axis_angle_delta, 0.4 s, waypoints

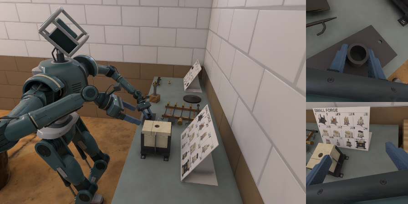R 486 -273 415, 79 30 -54, 36 -93 0, 110. L 473 347 47, 56 -54 -63, -69 -72 0, 37. Base. Camera 631 -977 826, -9 89 -44, 99 11 2

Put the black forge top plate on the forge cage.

right position: 0.0 0.0 0.0
left position: 1.2 -9.8 12.9; rotation: -0.45 0.29 -0.85 10.0; gripper: 0.0
